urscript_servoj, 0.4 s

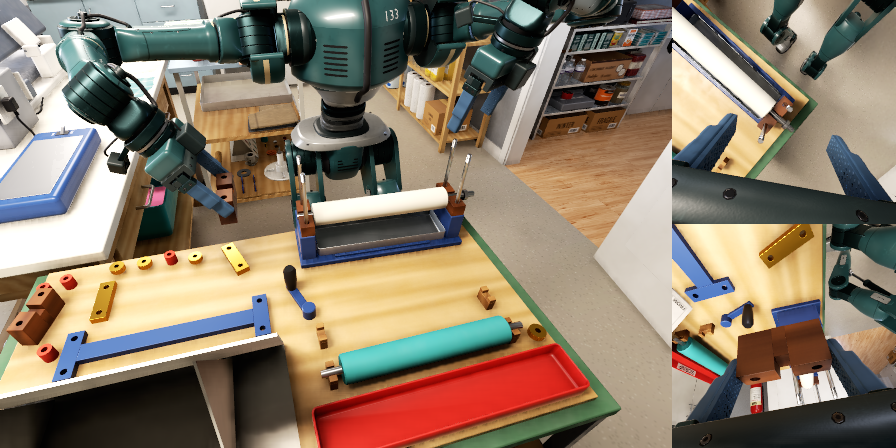R joints 117 77 -115 97 -51 79 108, 426 -328 203, 2 57 -82, -100 2 0, 84. L joints 109 34 -90 94 122 -100 91, 412 111 276, -23 -12 -97, -46 89 0, 94. Torso joints 406. Base. Camera 934 -265 548, -73 18 -66, 25 97 -1
servoj([2.0485, 1.3390, -2.0008, 1.6980, -0.8883, 1.3851, 1.8810]) # right
rq_move(61) # right
servoj([1.9080, 0.5959, -1.5644, 1.6411, 2.1352, -1.7401, 1.5926]) # left
rq_move(36) # left
set_torso([0.406])
set_base([0.000, 0.000, 0.0000])

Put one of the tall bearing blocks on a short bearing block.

servoj([2.2016, 1.2339, -1.9819, 1.9039, -0.8417, 1.2982, 2.2175]) # right
rq_move(83) # right
servoj([1.9088, 0.5950, -1.5641, 1.6404, 2.1354, -1.7406, 1.5931]) # left
set_base([0.000, 0.000, 0.0001])
